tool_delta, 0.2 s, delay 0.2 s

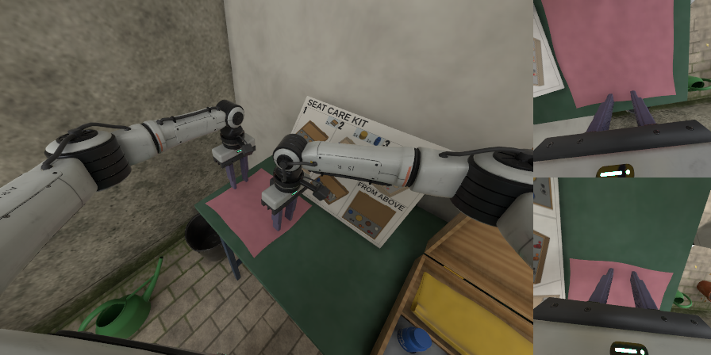R 49 507 307, -1 100 -1, -73 -1 -68, 40. L -98 507 468, 0 100 0, -73 0 -68, 40. Base. Head 8 46. Camera 536, 0 72 69, 100 0 0

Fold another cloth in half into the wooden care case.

R500500517500500500500 L500499517501499500500 B500500500 E500500
